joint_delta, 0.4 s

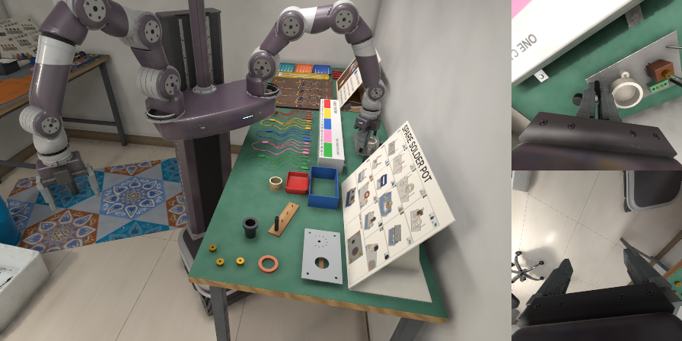R joints 60 13 38 96 0 33 -60, 239 -499 940, 0 0 -100, 0 100 0, 94. L joints 51 34 35 86 0 25 -41, 310 500 849, 0 0 -100, -17 99 0, 12. Torso joints 722. Base. Camera 1022 -396 1482, -70 40 -58, 50 87 0

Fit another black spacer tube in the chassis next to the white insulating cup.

R500500500500500500500500 L498503502498494495508515
